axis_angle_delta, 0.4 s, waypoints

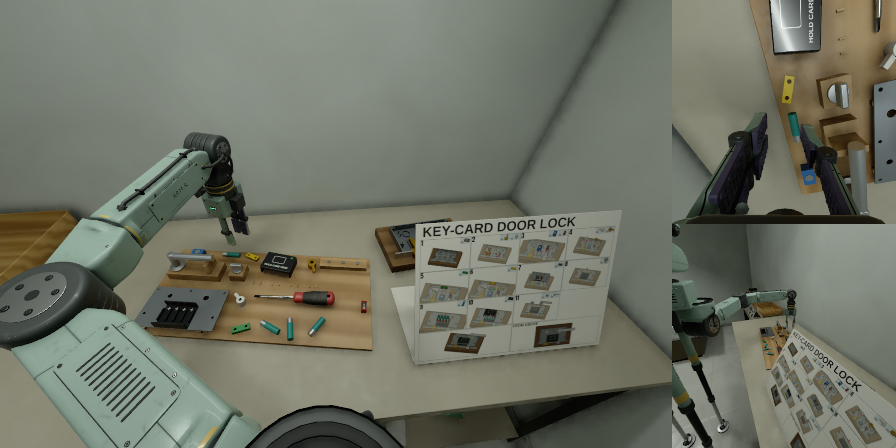R 783 211 853, 1 1 -100, -91 40 0, 36. Base. Camera 239 -8 1348, 74 -8 -66, -10 -99 0

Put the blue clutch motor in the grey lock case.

position: 0.8 12.6 -1.9; rotation: -0.05 0.02 1.00 13.4
base: 0.0 0.0 0.0
